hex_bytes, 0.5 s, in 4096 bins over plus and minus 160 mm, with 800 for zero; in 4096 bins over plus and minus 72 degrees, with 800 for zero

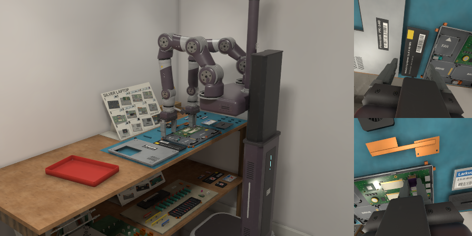R 96 750 2278, 1 100 0, 61 0 79, 21. L -48 696 1976, -1 100 1, 62 0 79, 80. Base. Camera 785, 0 30 95, 100 0 0

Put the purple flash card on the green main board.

808817857800800800D76800800800800800800264800800800
